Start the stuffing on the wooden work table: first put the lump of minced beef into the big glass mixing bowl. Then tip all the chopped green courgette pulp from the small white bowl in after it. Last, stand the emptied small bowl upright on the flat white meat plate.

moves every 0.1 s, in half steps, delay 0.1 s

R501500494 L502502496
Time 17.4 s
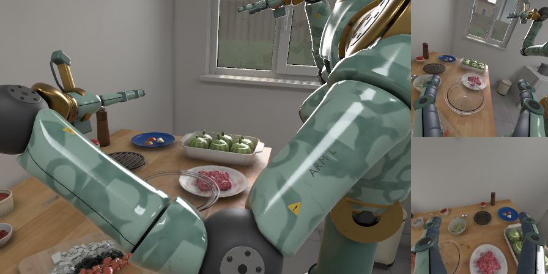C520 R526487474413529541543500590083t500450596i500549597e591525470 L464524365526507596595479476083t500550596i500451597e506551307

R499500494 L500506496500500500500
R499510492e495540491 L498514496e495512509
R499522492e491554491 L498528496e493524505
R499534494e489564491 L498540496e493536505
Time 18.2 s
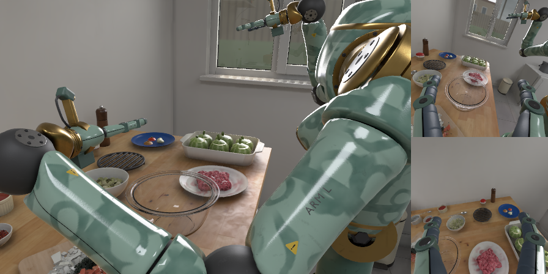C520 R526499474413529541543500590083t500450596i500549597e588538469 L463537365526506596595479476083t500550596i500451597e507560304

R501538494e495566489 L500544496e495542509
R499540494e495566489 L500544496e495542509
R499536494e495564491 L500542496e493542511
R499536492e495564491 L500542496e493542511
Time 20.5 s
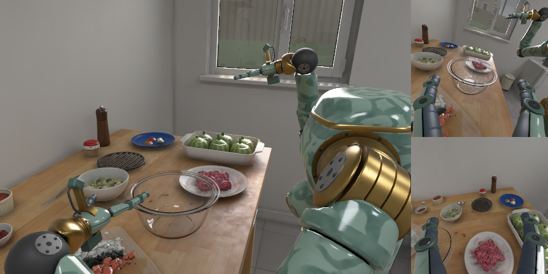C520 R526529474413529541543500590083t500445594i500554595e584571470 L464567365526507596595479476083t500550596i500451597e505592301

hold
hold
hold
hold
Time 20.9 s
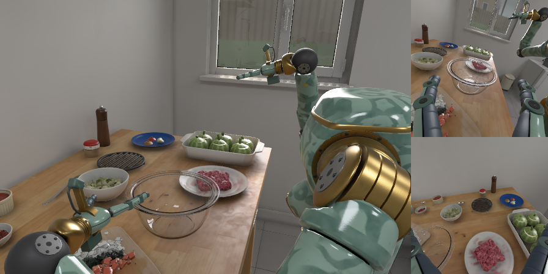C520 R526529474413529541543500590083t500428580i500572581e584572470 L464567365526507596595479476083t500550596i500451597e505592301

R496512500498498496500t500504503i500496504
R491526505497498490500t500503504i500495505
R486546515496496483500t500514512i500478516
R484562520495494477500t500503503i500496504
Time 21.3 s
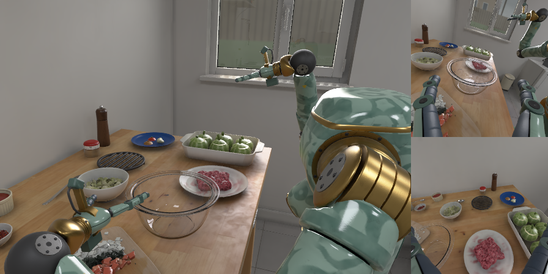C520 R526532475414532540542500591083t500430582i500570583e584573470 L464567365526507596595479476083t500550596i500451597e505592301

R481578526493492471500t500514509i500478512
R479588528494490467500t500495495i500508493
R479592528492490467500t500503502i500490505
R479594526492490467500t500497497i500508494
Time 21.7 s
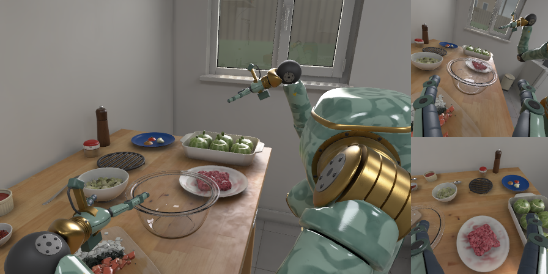C520 R522548481421551533536496593083t500440590i500555594e586580466 L464567365526507596595479476083t500550596i500451597e505592301

R481594522492488467500t500495496i500509493
R484596518492488469500
R486596515490488469500
R487596511490488469500
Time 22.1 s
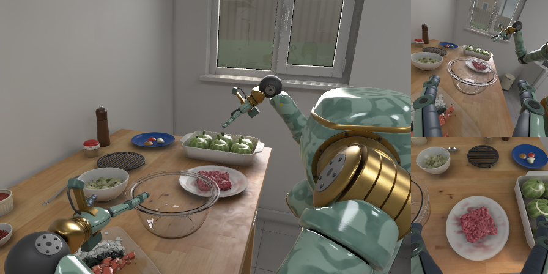C520 R518569487433571523527494596083t500433585i500565587e589583463 L464567365526507596595479476083t500550596i500451597e505592301

R489596509490486469500e500500502
R491596505490486469500e494498503
R494588503489488471500e491496505
R494578501493490477500
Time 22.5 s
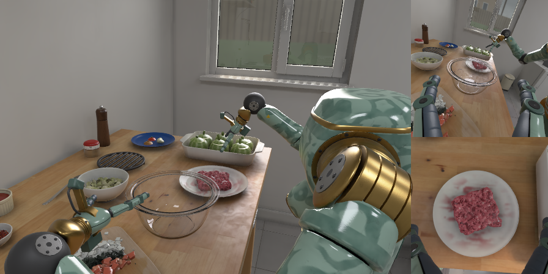C520 R515591489450586511516497599083t500432584i500568585e589582464 L463567365526507596595479476083t500550596i500451597e505593301

R496564498496494485500
R498546496
R500524496
R500508496500500500500
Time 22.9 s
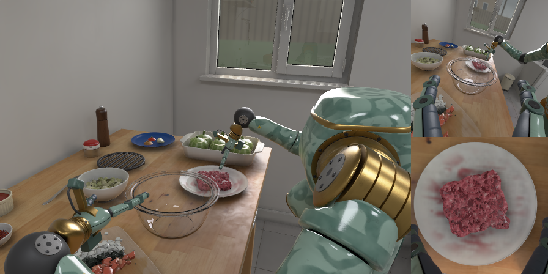C520 R514605490460592505511500599083t500432584i500568585e588583464 L463567365526507596595479476083t500550596i500451597e505592301

hold
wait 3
R501500494
R503500492
R503500492
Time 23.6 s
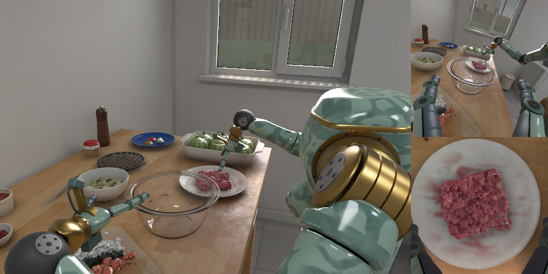C520 R514606490460592505511500599083t500432584i500568585e588583463 L464567365526507596595479476083t500550596i500451597e505592301

hold
hold
R495512491
R487524488
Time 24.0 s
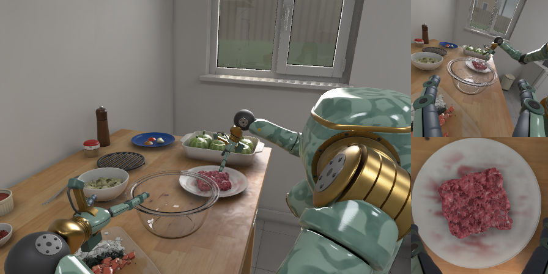C520 R514606489460592505511500599083t500432584i500568585e588583463 L464567365526507596595479476083t500550596i500451597e505592301

R483538488
R483548488
R487546490
R493538493
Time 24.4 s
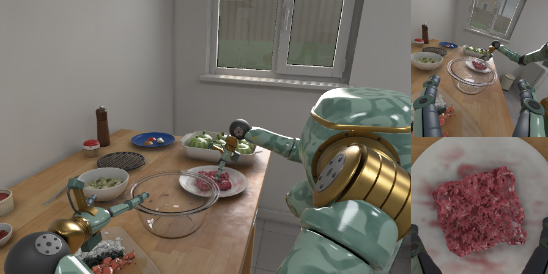C520 R511614488460592505511500599083t500432584i500568585e586586462 L463567365526507596595479476083t500550596i500451597e505592301

R495530495
R496524496e489512495
R499514494
hold
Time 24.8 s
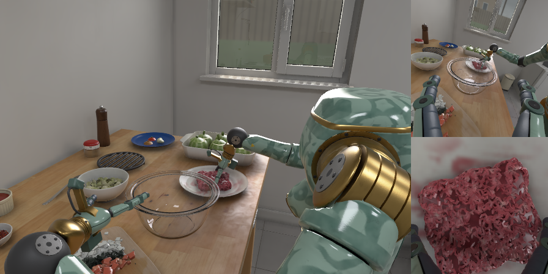C520 R510620488460592505511500599083t500432584i500568585e585588460 L464567365526507596595479476083t500550596i500451597e505592301

hold
R500500496t500502502i500495503
hold
Ri500495503
Rt500501500i500495504
Ri500495504
hold
Rt500504503i500495503
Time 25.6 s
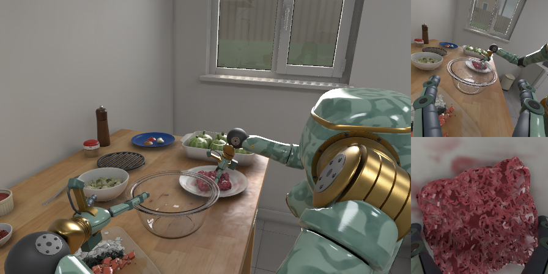C520 R509620488460592505511500599083t500434585i500563588e585589460 L464567365526507596595479476083t500550596i500451597e505593301

Rt500505504i500495503
Rt500505504i500495503
Rt500505503i500499500
Rt500505503
Rt500505503
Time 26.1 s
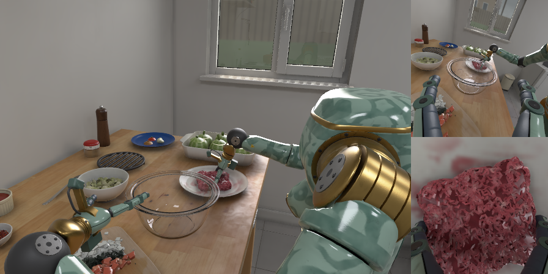C520 R509620488460592505511500599083t500440590i500562588e585589460 L464567365526507596595479476083t500550596i500451597e505593301

Rt500504503i500500501
Rt500504503i500500501
Rt500504503i500500501
Rt500505503i500502499
Rt500505503i500502498
Rt500503502i500499501
Rt500507503i500492505
Rt500511504i500486508
Rt500511504
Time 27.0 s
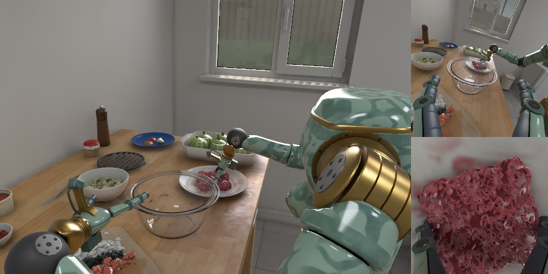C520 R509620487460592505511500599083t500444593i500564588e585589460 L464567365526507596595479476083t500550596i500451597e505593301

Rt500513505i500485507
Rt500512504i500486506
Rt500511504
Rt500510503i500488505
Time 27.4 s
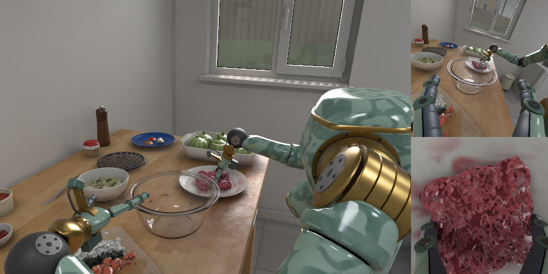C520 R510620488460592505511500599083t500451596i500556592e585589460 L464567365526507596595479476083t500550596i500451597e505593301

Rt500510503i500488505
Rt500511503i500487505
Rt500512502i500485505
Rt500512502i500485505
Rt500514501i500480506
Rt500515500
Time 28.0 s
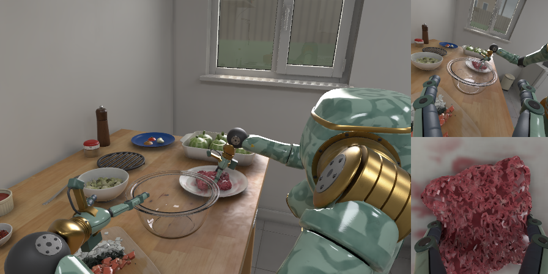C520 R509620488460592505511500599083t500457598i500551595e585589460 L464567365526507596595479476083t500550596i500451597e505593301

Ri500481506
Rt500512500
Rt500511500i500482505
hold
hold
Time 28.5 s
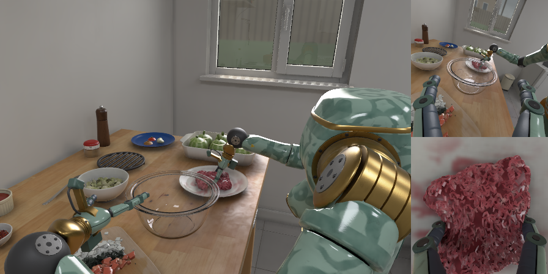C520 R509620488460592505511499599072t500465597i500547597e585589460 L464567365526507596595479476083t500550596i500451597e505593301

hold
Ri500483504
hold
Ri500483504
Rt500508500
hold
hold
hold
Ri500484503
Rt500508500
Ri500484503
Ri500484503
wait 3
Ri500484502
hold
Rt500507499i500484502
hold
hold
Rt500507500i500485502
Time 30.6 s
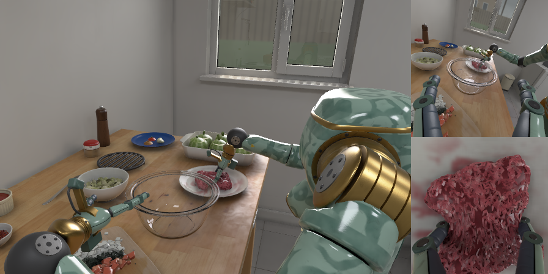C520 R509620488460591505511499599061t500469597i500541599e585589460 L464567365526507596595479476083t500550596i500451597e505593301

hold
Rt500508499i500482501
Rt500509499i500481501
Rt500509499i500481501
Rt500509499i500482500
Rt500509499i500482500
Rt500509499i500482500
Rt500510499
Ri500482499
hold
Rt500512498i500480498
Ri500481497
Rt500513497i500481497
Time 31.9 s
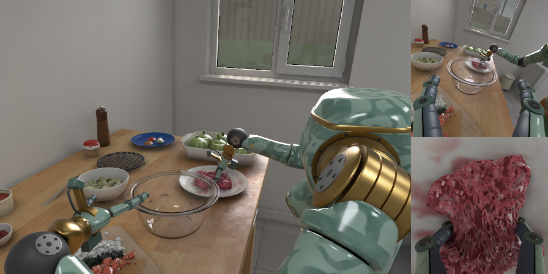C520 R509620488460592505511499599046t500475596i500533598e585589460 L464567365526507596595479476083t500550596i500451597e505593301

Rt500513497i500480497
Rt500514497i500480497
Rt500514497i500480496
Ri500480496
Rt500513497i500479496
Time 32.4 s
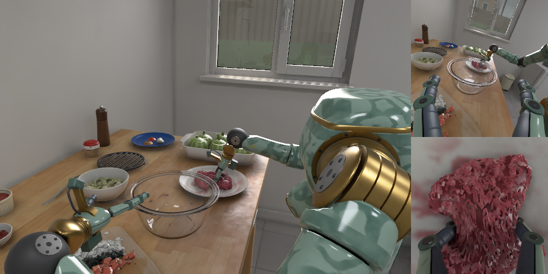C520 R509620488460592505511500599037t500481596i500529597e585589460 L464567365526507596595479476083t500550596i500451597e505593301

Rt500513496
Rt500513496i500480495
Rt500513496i500480495
R502502496i500480495
Rt500513496i500481495
Rt500512496i500482496
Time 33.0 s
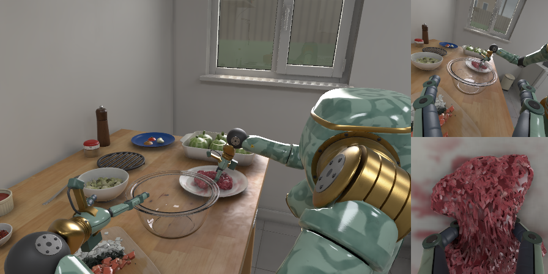C520 R510621488460592505511500599026t500486595i500523596e585589460 L463567365526507596595479476083t500550596i500451597e505593301

Rt500512496
Rt500512496i500483496
hold
R500494496t500510497i500485496
R499480494i500487497
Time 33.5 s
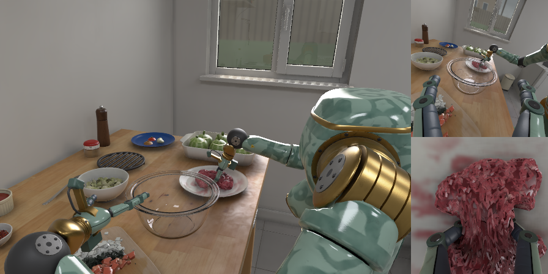C520 R510621488460592505511500599019t500489595i500519596e585589460 L464567365526507596595479476083t500550596i500451597e505593301

R499466492t500508497i500488497
R499460492t500508497
R499450492i500489497
R497440492t500507498
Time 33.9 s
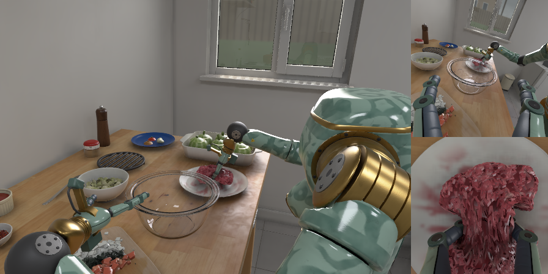C520 R509614487460592505511500599020t500489595i500520596e585587462 L464567365526507596595479476083t500550596i500451597e505593301

R495424489500502500500e486476518
R496406485500506498500i500489498e481470522
R492396479498512498500
R487394470498518498500
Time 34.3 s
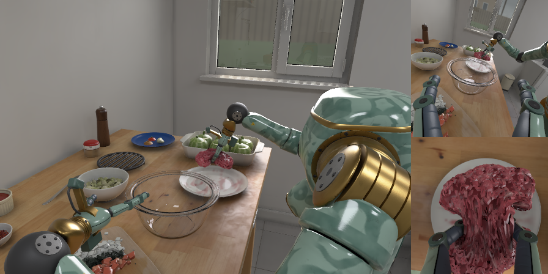C520 R508596485461592506514500599020t500489596i500520597e582581466 L463567365526507596595479476083t500550596i500451597e505592301

R477404455498520498500e472440533
R467418434500520498500e468434531
R459440417500520498500e457448521
R455464406498522498500e443472509
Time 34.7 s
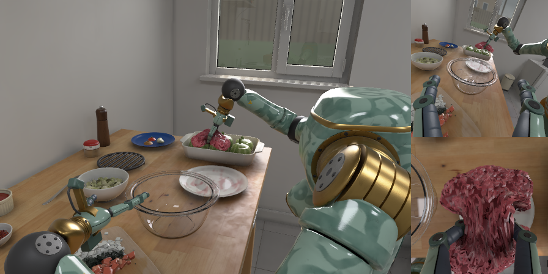C520 R503578475464593511529500596020t500489596i500520597e574569473 L464567365526507596595479476083t500550596i500451597e505592301

R451484400498522498500e434488500
R450492397498522500500e434492494
R452496398500522500500e431488488
R454500398500520500500e433482484
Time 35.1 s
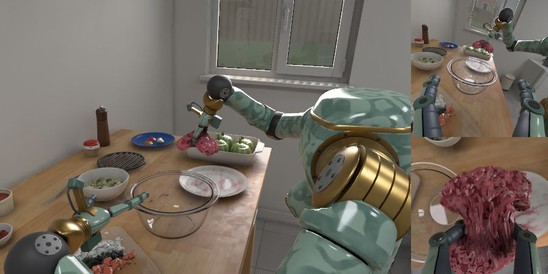C520 R493574455467593516544501590020t500489596i500520597e556566472 L463567365526507596595479476083t500550596i500451597e505593301

R455508400500520500500e438480481
R457520406498520500500e448480480
R465526423498516500500t500508497e467484486
R476528445e487486494
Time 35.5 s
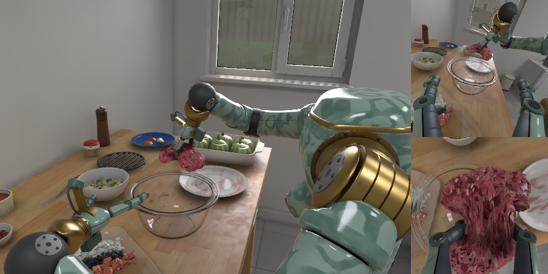C520 R483577435469593520556501583019t500489596i500520597e537562465 L463567365526507596595479476083t500550596i500451597e505593301

R488520464500502500500i500489497e504490504
R496510483
hold
hold
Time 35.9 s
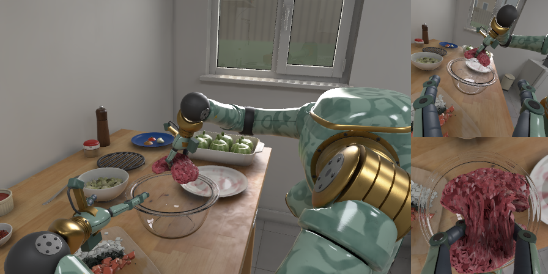C520 R481581429470593521558501582019t500490596i500520597e531560462 L463567365526507596595479476083t500550596i500451597e506592301

hold
hold
R501518494e530500522
R501540494e533500524
R502564496e538514521
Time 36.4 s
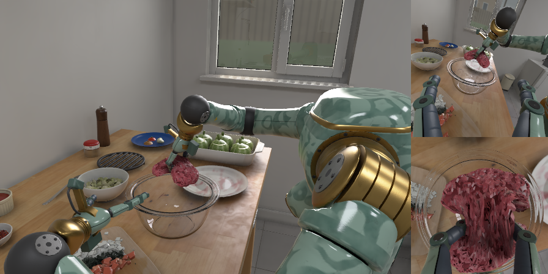C520 R481583429470593521558501582018t500490596i500520597e532560462 L463567365526507596595479476083t500550596i500451597e506593301

R502584496e540530517
R502592496
R503590494
R503574494
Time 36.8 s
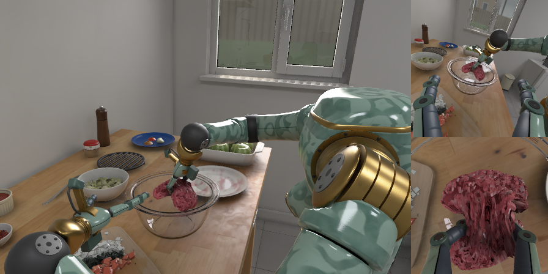C520 R481601429470593521558501582018t500491596i500520597e535566463 L463567365526507596595479476083t500550596i500451597e506592301

R500558496
R500546496
R500538496t500506498
R502522496t500495503i500500501
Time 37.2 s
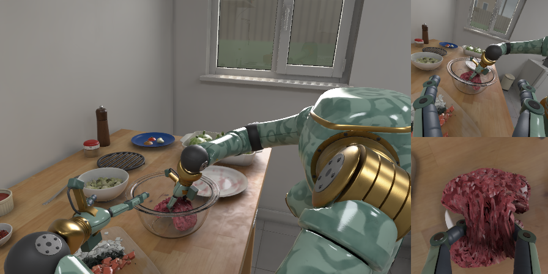C520 R481613429470593520557501582017t500491596i500519597e537572462 L463567365526507596595479476083t500550596i500451597e506592301

R502508496t500471503i500521501
Rt500459498i500535497
Rt500461492i500533495
hold
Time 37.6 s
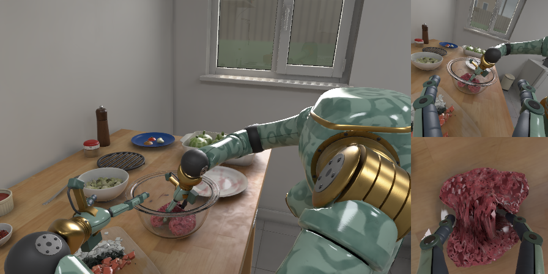C520 R481615429470593521558501582072t500458599i500542598e537573461 L464567365526507596595479476083t500550596i500451597e506592301

Rt500491496
hold
Rt500501501
hold
hold
